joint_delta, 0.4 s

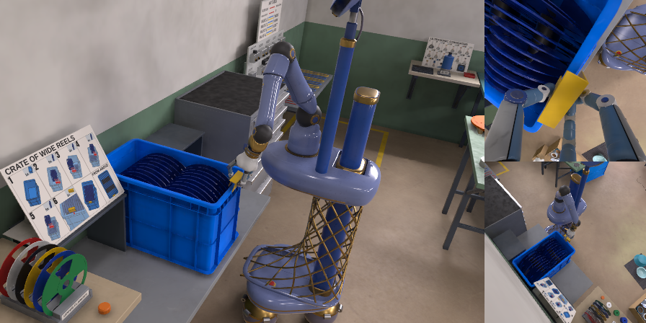R joints -47 29 32 125 -57 42 -55, 239 348 389, 33 -3 -94, -94 1 -33, 20, tips 0 -26 146, 5 13 141, -5 13 140. Torso joints 591. Base. Camera -246 1785 1293, 28 -84 -47, -93 -36 10

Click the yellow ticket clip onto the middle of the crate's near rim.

R539511509487525486446505t500540475i474476472m525475473 B500500500
